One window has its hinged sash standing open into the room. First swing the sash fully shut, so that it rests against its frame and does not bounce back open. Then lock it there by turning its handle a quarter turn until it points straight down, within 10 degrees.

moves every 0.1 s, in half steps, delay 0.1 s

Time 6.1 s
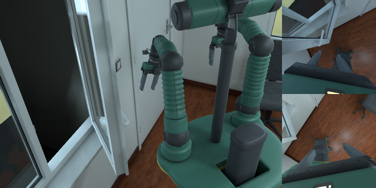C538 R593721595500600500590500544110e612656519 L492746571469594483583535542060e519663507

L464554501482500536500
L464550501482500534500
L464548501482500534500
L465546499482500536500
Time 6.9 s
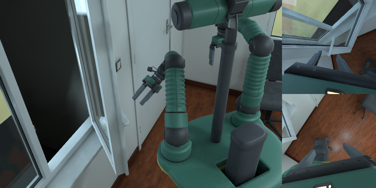C538 R593721595500600500590500544110e612656519 L477768573430559461553581527060e525683535

L466538501482500536500e503588556
L468536502482500534500e505594550
L470532501482500534500e495596542
L474528502484500530500e486594535
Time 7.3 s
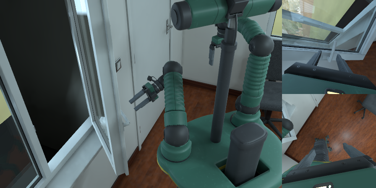C538 R593721595500600500590500544110e612656519 L470776574418534454530594515060e525701546

L477528501485500527500e485590527
L480530502490502518500e488572517
L485532501e496552511
L492520499499500502500
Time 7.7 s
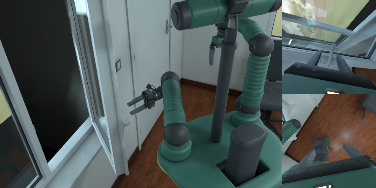C538 R593721595500600500590500544110e612656519 L466783575414513451512599505060e522719552

hold
hold
L499496496
hold
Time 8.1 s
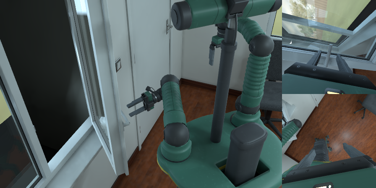C538 R593721595500600500590500544110e612656519 L465785576414512451511599505060e522723553

L490500492500500500480
L475502486
L461504477
L451506469
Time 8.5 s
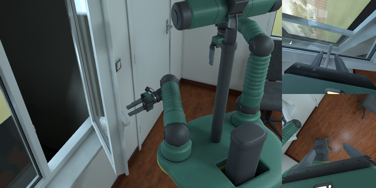C538 R593721595500600500590500544110e612656519 L463786575414512451511599505039e521722553

L453506470
L462502475
L474500483
L483500488
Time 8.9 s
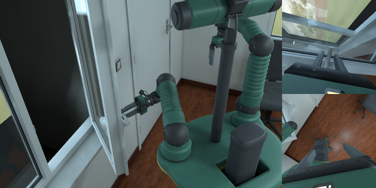C538 R593721595500600500590500544110e612656519 L454787570414512451511599505040e517720552

L490498492500502500460
L496498494
L497498495
hold
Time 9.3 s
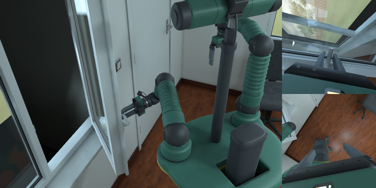C538 R593721595500600500590500544110e612656519 L451788568413512452511599504023e516719552

hold
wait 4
L497496495
hold
L498494493
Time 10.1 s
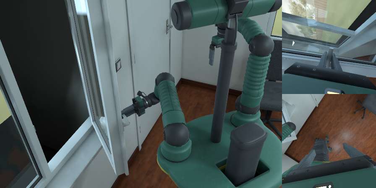C538 R593721595500600500590500544110e612656519 L451788568413512452511599505017e516719552

hold
hold
hold
L489494490500502500500
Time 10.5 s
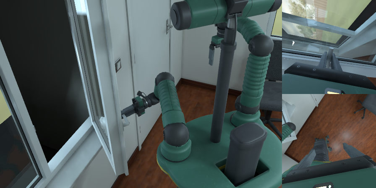C538 R593721595500600500590500544110e612656519 L451788568413512452511599505017e516718552

L476494484500506500500
L456496475500510500500e479480493
L440496470500514500500e474472489
L423494464500518500500e470470488
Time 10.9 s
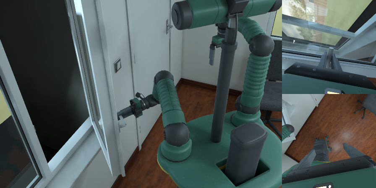C538 R594721595500600500590500544110e612656519 L445788566410512458511599504017e514715551

L411494464500520500500
L406494467498520499500
L404494471498520499500
L405494475500522500500
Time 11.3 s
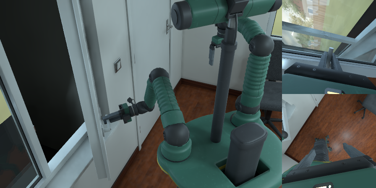C538 R593721595500600500590500544110e612656519 L427788560404512473512599502017e508709548

L406494480500522500500e460494487
L406494484500522500500e456498486
L407494488498522499500e456506488
L406494492498522499500e456508488
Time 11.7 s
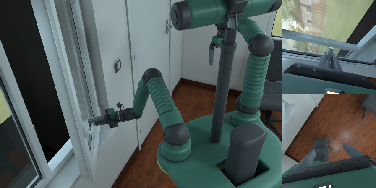C538 R593721595500600500590500544110e612656519 L406788557401512491512599501017e501707546

L404494496500522500500e452514486
L405494501500522500500e449516483
L404494504500520500500
L405494509499520502500
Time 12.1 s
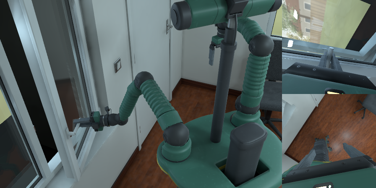C538 R593721595500600500590500544110e612656519 L386788558401512508512599498017e491710543

L408494512499522502500
L417496515500520500500
L428496514500518500500
L446496510500514500500
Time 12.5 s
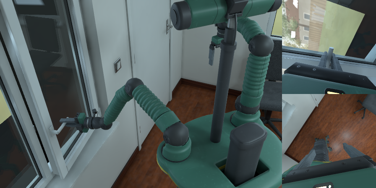C538 R593721595500600500590500544110e612656519 L367788562404512524512599496017e479715537

L460496506500510500500
L474496502500506500500
L481496500499504502500
L484496499499504502500
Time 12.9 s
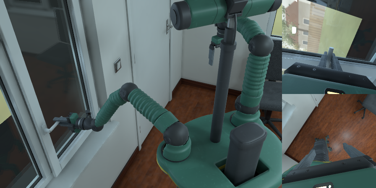C538 R593721595500600500590500544110e612656519 L359788565406512531511599495017e473719534

L484496499500504500500
L484496499500504500500
L484496499
L484496499500502500500
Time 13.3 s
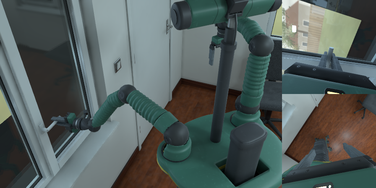C538 R593721595500600500590500544110e612656519 L356788566407512534511599495017e470720532

L484496499
L483496501
L478496503
L476496503
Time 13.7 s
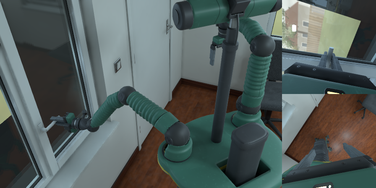C538 R595721595500600500590500544110e612656519 L355788566407513535512599495017e469722531

hold
hold
hold
hold
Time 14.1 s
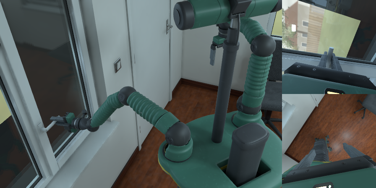C538 R595721595500600500590501544110e612656519 L354788566407513535512599494017e469722531

L478504503491500508500
L479512501479500512500
L481524500467500517500
L482534496463500517500
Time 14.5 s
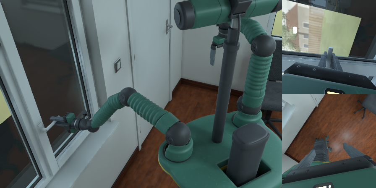C538 R595721595499600500590500544110e612656519 L354788566407511534506599487019e469725532

L483540494461500517500
L482542492461500517500
L480542489461500517500
L479540487461500517500
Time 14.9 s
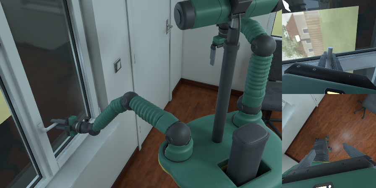C538 R595721595499600500590501544110e612656519 L353793566405506532494593463019e471733534

L478538484461500515500
L477536482461498515500
L475534479461498517500
L476532477463498517500
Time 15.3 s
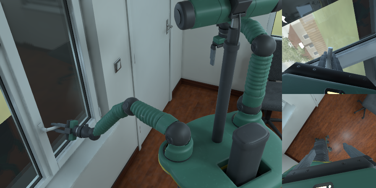C538 R595721595499600500590501544110e612656519 L352798563405503531483579441019e472742534

L475530475463500517500
L473530472461498517500
L475526469461498517500
L475524469463498517500
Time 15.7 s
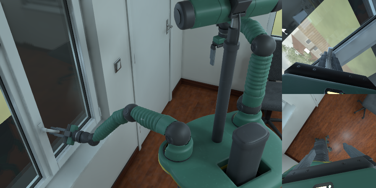C538 R595721595499600500590501544110e612656519 L350802560405498531474559423018e472751532

L475520467463498517500
L476518465463498517500
L478516463463498517500
L479512462463498517500
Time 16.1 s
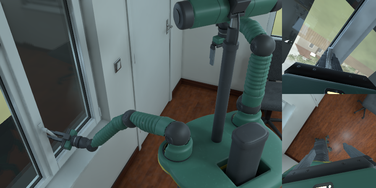C538 R594721595500600500590500544110e612656519 L348805555405494532468534412018e471758529

L480510460463498517500
L481508460463498517500
L485504463468498515500
L488502467475498513500
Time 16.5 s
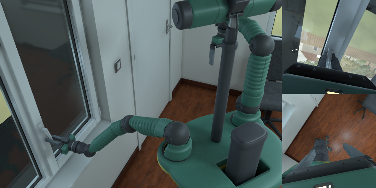C538 R594721596500600500590500544110e612656519 L346807550406491534465507406018e470763525

L490502472482498509500
L493502477490496505500
hold
hold
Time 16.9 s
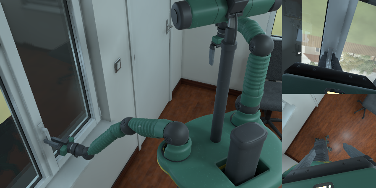C538 R594721596500600500590500544110e612656519 L345807548407489535466497406017e469765523

L495502484497498501500
hold
hold
L497502482497498501524
L500502481
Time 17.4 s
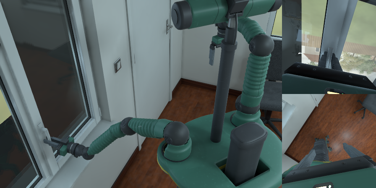C538 R594721595500600500590500544110e612656519 L345807548407489535466496406017e469765523

L507502485
L516500495
L534500492
L553500486
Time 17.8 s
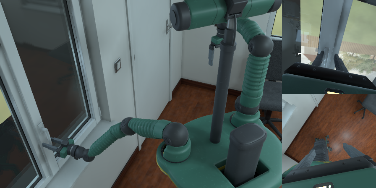C538 R592720594500600500590500544110e612656519 L346808545407490534466495406041e470765524

L578502475
L597504469
L605506463
L602506464
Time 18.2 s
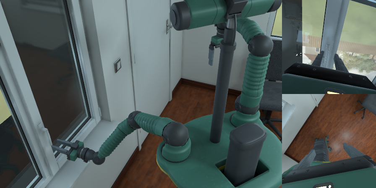C538 R593721595500600500590500544110e612656519 L362810540407490534466495406041e479764533

L588504470
L569504476
L539502485
L515500494
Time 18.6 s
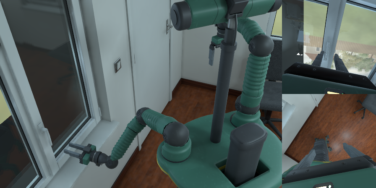C538 R593721595500600500590500544110e612656519 L378811534407490534466495406041e490764540

hold
hold
hold
L503496499
L504496499
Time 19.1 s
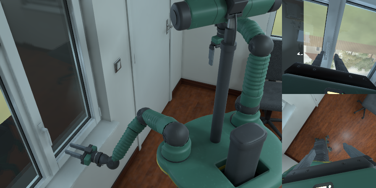C538 R593721595500600500590500544110e612656519 L379811534407489534466495406041e490764540

hold
hold
hold
L503496499
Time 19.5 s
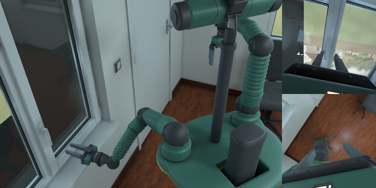C538 R593721595500600500590500544110e612656519 L379811534407489534466495406041e491764540

hold
hold
hold
hold
